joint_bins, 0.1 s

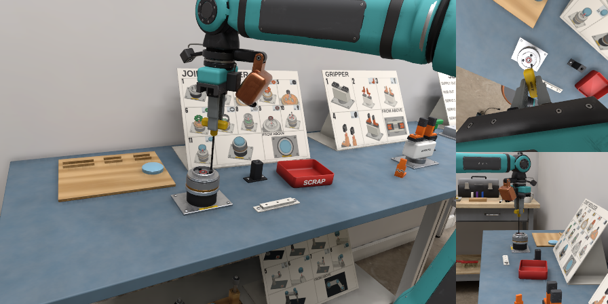R joints -18 -15 105 0 90 161, 474 133 1048, 0 0 -100, 60 -80 0, 17. Camera -116 491 1258, 77 -52 -37, -53 -84 8

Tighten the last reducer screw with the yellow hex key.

128 128 128 128 127 88 20
